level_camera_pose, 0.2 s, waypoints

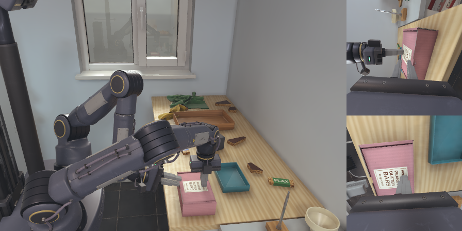R 138 660 789, 3 100 0, 99 -3 10, 0. L 34 645 781, 95 29 10, -29 96 -3, 14. Base. Camera 736, 1 42 91, 100 -3 0
R535665447503600500599497510000 L508661445595529510471596497014 B500500500

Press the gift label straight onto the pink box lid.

R530661447503600500599497510020 L506660445595529510471596497014
